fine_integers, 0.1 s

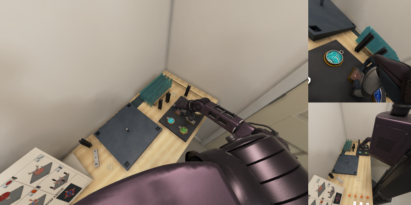R 402 -287 874, 1 0 -100, 86 51 1, 15, tips 15 20 91, 14 58 91, 5 38 53, -8 36 47, -18 35 43. Base. Camera 115 -26 1554, 50 -17 -85, -33 -95 0
40226,-28730,87399,15579,27248,98,1503,1475,2020,9066,1443,5773,9145,548,3792,5251,-842,3610,4717,-1821,3493,4257,0,0,0

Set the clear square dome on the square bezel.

40258,-28739,87326,15596,27248,79,1801,1375,1720,9066,1443,6073,9145,548,3794,5243,-842,3507,4716,-1790,3495,4247,2,-6,1
